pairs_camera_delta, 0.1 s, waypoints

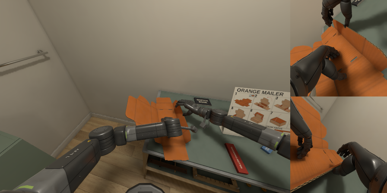R 244 95 683, -39 34 86, -55 -83 8, 54, tips 13 11 125, 21 79 126, 4 79 125, -12 80 122, -28 81 109. L 152 217 627, 1 76 65, -13 65 -75, 71, tips 15 -3 125, 21 -90 126, 4 -89 125, -13 -90 122, -27 -89 109. Base. Head 0 38. Camera 1397, 0 -76 -65

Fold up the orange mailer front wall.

R: position x=-28 y=-3 z=-2 rotation rx=-5.3 ry=-1.5 rz=-7.8 grip=-18 thumb thumb_x=+3 thumb_y=+10 thumb_z=-1 index index_x=+0 index_y=+0 index_z=+0 middle middle_x=+0 middle_y=+0 middle_z=+0 ring ring_x=+0 ring_y=+0 ring_z=+0 | L: position x=-1 y=+8 z=+4 rotation rx=+0.1 ry=-0.3 rz=+0.6 grip=-23 thumb thumb_x=+0 thumb_y=-19 thumb_z=-1 index index_x=-1 index_y=+9 index_z=+0 middle middle_x=+0 middle_y=+5 middle_z=+0 ring ring_x=+0 ring_y=+0 ring_z=+0 little little_x=+0 little_y=-2 little_z=-1 | base forward=+0 left=+0 turn_left=+0.0 | head pan=-0.8 tilt=-0.2
